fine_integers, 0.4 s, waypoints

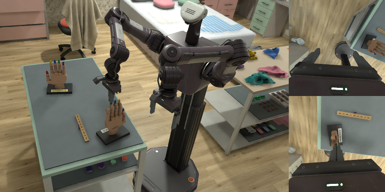R 486 -142 1106, 0 0 -100, -10 -99 0, 1. L 527 245 1266, 0 0 -100, 0 -100 0, 110. Base. Camera 1215 741 1978, -60 -54 -59, -71 69 10
48561,-14202,110565,-31374,1615,-26,122,52672,24479,126613,-31415,11,36,11000,0,0,0

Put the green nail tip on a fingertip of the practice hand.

48681,-13983,110361,-31388,1217,-19,22,52612,24555,126634,-31419,8,11,11000,-68,4,-3
